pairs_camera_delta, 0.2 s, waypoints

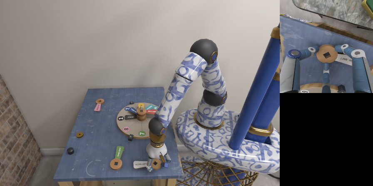R 76 336 856, 2 82 58, -98 -10 17, 50, tips 0 -30 146, 29 17 146, -32 18 146. Base. Camera 784, -2 -82 -58

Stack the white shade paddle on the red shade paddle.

position x=+1 y=+1 z=+1 rotation rx=-0.1 ry=+0.2 rz=-0.3 grip=-15 thumb thumb_x=+0 thumb_y=+22 thumb_z=-9 index index_x=-29 index_y=-16 index_z=-14 middle middle_x=+30 middle_y=-17 middle_z=-14 | base forward=+0 left=+0 turn_left=+0.0
